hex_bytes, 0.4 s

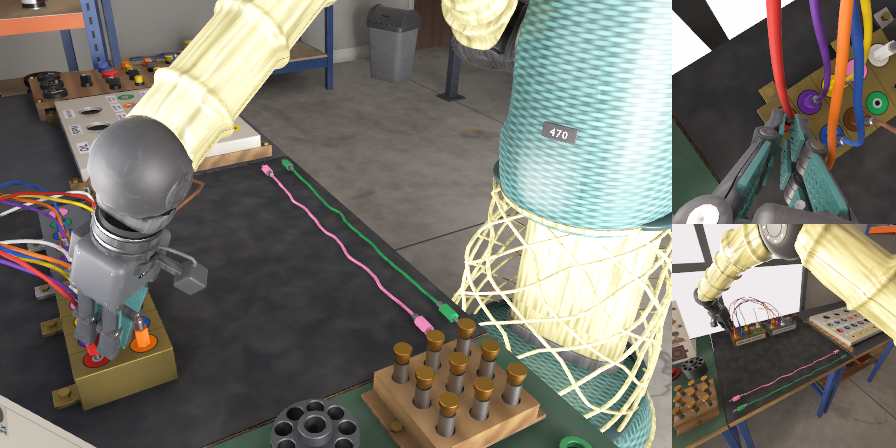R -253 434 501, -37 92 14, 37 1 93, 8. Base. Camera 531, 0 51 86, 100 0 0

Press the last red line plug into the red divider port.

7D27FE87F800800800FF6800800800
